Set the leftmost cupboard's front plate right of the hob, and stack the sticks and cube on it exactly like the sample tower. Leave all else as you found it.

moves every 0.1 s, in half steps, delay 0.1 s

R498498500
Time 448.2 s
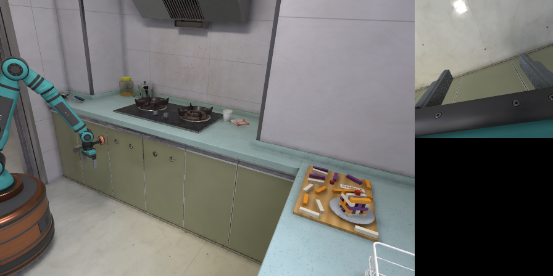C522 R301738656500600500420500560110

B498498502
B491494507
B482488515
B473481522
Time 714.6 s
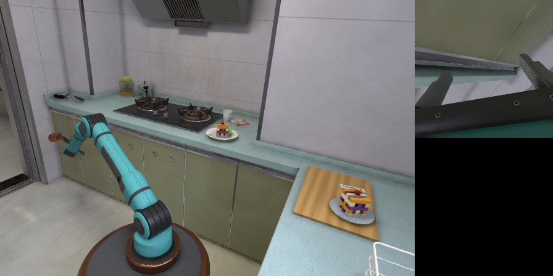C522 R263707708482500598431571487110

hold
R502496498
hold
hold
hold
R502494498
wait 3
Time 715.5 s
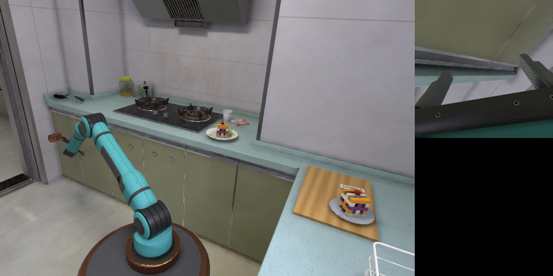C522 R263707707482500598431571487110

hold
hold
hold
hold
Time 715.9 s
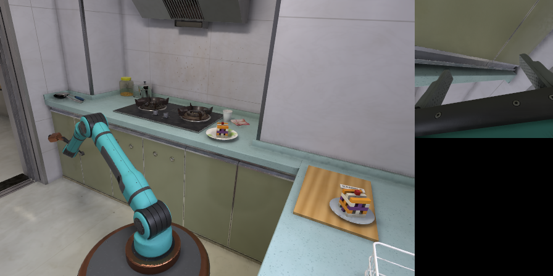C522 R263707707482500598431571487110

hold
hold
hold
hold
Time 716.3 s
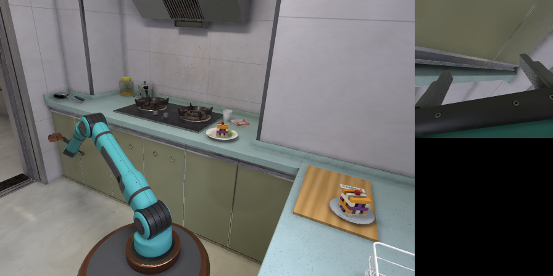C522 R263707707482500598431571487110

done
